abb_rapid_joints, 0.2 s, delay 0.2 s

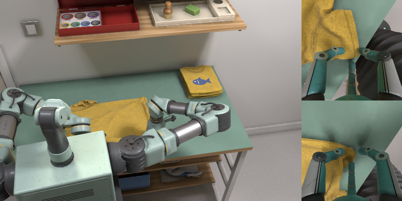R joints 86 79 -106 128 -130 89 44, 332 -385 808, 0 0 -100, -94 34 0, 42, tips 0 -29 147, 25 14 147, -26 14 147. L joints 90 0 -110 120 -125 86 -34, 294 -57 805, -1 0 -100, -65 -76 1, 42, tips 0 29 146, 25 -15 147, -25 -15 147. Torso joints 315. Base. Camera -563 -117 1993, 69 -19 -70, -25 -97 1
T_ROB_R: MoveAbsJ [86.4,79.2,-106.1,128.1,-129.6,89.4,44.4], vmax, fine, tool0;
T_ROB_R: g_MoveTo 42.3;
T_ROB_R: Set_thumb [0.0,-29.1,146.5];
T_ROB_R: Set_index [25.3,14.2,146.5];
T_ROB_R: Set_middle [-25.6,14.3,146.8];
T_ROB_L: MoveAbsJ [90.2,-0.4,-109.8,119.9,-125.1,86.1,-33.8], vmax, fine, tool0;
T_ROB_L: g_MoveTo 42.1;
T_ROB_L: Set_thumb [0.0,28.8,146.5];
T_ROB_L: Set_index [25.0,-14.7,146.6];
T_ROB_L: Set_middle [-25.4,-14.5,146.8];
Set_torso [314.6];
Set_base [0.0,0.0,0.0];

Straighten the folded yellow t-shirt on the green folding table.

T_ROB_R: MoveAbsJ [85.8,79.1,-106.2,127.8,-129.7,88.8,44.6], vmax, fine, tool0;
T_ROB_R: g_MoveTo 42.1;
T_ROB_R: Set_thumb [0.0,-29.0,146.5];
T_ROB_R: Set_index [25.2,14.1,146.5];
T_ROB_R: Set_middle [-26.0,14.4,146.5];
T_ROB_L: MoveAbsJ [89.8,-0.4,-110.2,119.7,-125.5,85.9,-33.7], vmax, fine, tool0;
T_ROB_L: g_MoveTo 42.3;
T_ROB_L: Set_thumb [0.0,29.5,146.5];
T_ROB_L: Set_index [25.7,-14.6,146.6];
T_ROB_L: Set_middle [-25.4,-14.1,146.9];
